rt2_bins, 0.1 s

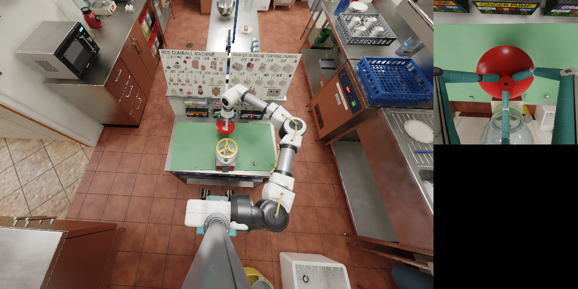R 590 -32 1111, 1 3 -100, -47 -88 -3, 27, tips 0 -19 167, 18 10 167, -18 10 167. Base. Camera 37 -3 2025, 40 3 -92, 6 -100 0

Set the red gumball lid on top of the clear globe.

0 119 127 148 128 128 128 236 128 128 128 128 128 128 128 128 128 128 128 128
